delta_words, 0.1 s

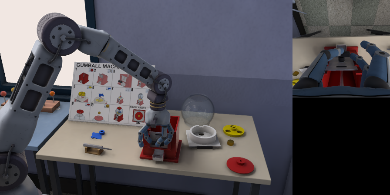R 34 621 954, -1 100 -3, -98 0 20, 41, tips 0 0 147, 18 57 146, -18 31 146, -18 -31 146. Base. Camera 728, -1 41 91, 100 1 0

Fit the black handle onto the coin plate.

R down 1 tipaway 3 tipright 1 open 1t500500499i500500500m500488497r500512497 B500500500
